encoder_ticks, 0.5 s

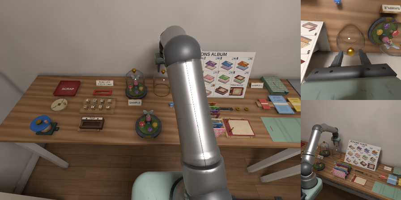R joints -15 47 -16 73 14 52 -9, 708 69 190, 17 1 -99, -11 99 -1, 50. Torso joints 562. Base. Head 0 52. Camera 8 150 767, 62 0 -78, 0 -100 0
1877,2581,1871,2875,2209,2644,1949,50,562,0,0,2048,2048,2635

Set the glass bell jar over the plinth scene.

1881,2588,1876,2881,2213,2630,1944,5,562,0,0,2048,2047,2635
